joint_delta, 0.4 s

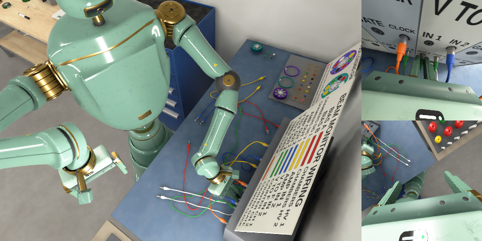R joints 120 48 -100 109 -109 115 -159, 417 -224 406, 0 0 -100, 0 -100 0, 110. L joints 71 12 -108 68 52 -79 -52, 591 121 69, 62 25 -74, 37 -93 -1, 11. Torso joints 429. Base. Camera 749 -115 993, -52 23 -82, 55 83 -11

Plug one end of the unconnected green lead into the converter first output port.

R499497499495500500498500 L499497498482490514493489 B500500500
